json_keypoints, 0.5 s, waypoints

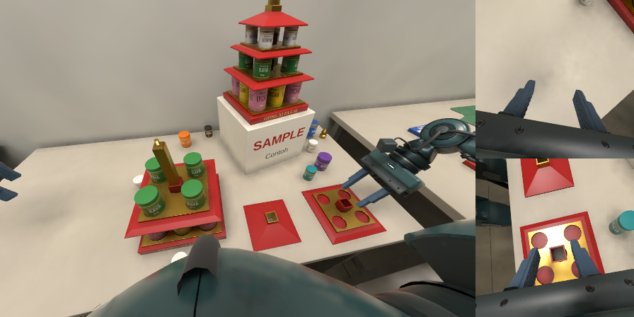R 296 -369 828, -2 55 -84, 100 4 0, 49. L 412 457 908, 9 -15 -98, -86 -50 0, 61. Base. Head -10 44. Camera 110 -14 1197, 71 -12 -69, -17 -99 0
{"right": {"points": [298.8, -434.9, 927.9, 261.6, -370.4, 827.6, 330.7, -367.9, 827.5]}, "left": {"points": [401.6, 475.3, 1025.7, 377.1, 436.8, 907.6, 447.2, 477.5, 907.5]}, "base": [0.0, 0.0, 0.000], "head": [-0.173, 0.767]}

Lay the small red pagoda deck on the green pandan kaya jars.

{"right": {"points": [298.6, -434.3, 879.5, 261.7, -370.2, 778.9, 330.7, -367.6, 778.9]}, "left": {"points": [401.5, 475.1, 1025.5, 377.0, 436.6, 907.4, 447.1, 477.3, 907.4]}, "base": [-0.1, 0.0, 0.000]}
